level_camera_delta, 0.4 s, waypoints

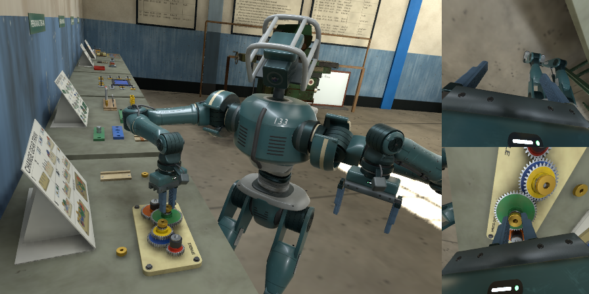R -115 521 851, 0 100 1, -64 0 -77, 25. L 391 399 675, 1 100 1, -83 0 56, 110. Base. Camera 607, 3 34 94, 100 -10 0

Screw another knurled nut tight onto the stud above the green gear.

R499500500499606500490 L500500500 B500500500
